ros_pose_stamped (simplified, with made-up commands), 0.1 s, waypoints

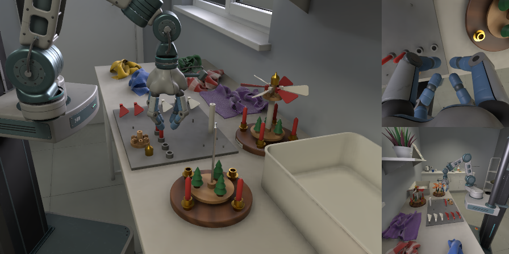R 466 -38 151, 0 -1 -100, -44 -90 1, 30, tips 0 -25 157, 25 0 157, 0 24 158, -24 0 157. Base. Camera 683 -854 563, -16 88 -45, 98 19 3
pose: {position: {x: 0.4657, y: -0.0379, z: 0.1511}, orientation: {x: 0.974, y: -0.228, z: 0.002, w: 0.005}}
gripper: {position: 0.0302}
thumb: {thumb_x: 0.0000, thumb_y: -0.0249, thumb_z: 0.1575}
index: {index_x: 0.0245, index_y: 0.0000, index_z: 0.1571}
middle: {middle_x: 0.0000, middle_y: 0.0243, middle_z: 0.1577}
ring: {ring_x: -0.0243, ring_y: 0.0000, ring_z: 0.1572}
base: {forward: 0.0000, left: 0.0000, turn_left: 0.000}

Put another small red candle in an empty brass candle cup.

pose: {position: {x: 0.4381, y: 0.0167, z: 0.1457}, orientation: {x: 0.979, y: -0.202, z: 0.002, w: 0.000}}
gripper: {position: 0.0307}
thumb: {thumb_x: 0.0000, thumb_y: -0.0248, thumb_z: 0.1575}
index: {index_x: 0.0246, index_y: 0.0000, index_z: 0.1571}
middle: {middle_x: 0.0000, middle_y: 0.0242, middle_z: 0.1577}
ring: {ring_x: -0.0245, ring_y: 0.0000, ring_z: 0.1572}
base: {forward: 0.0000, left: 0.0000, turn_left: 0.001}
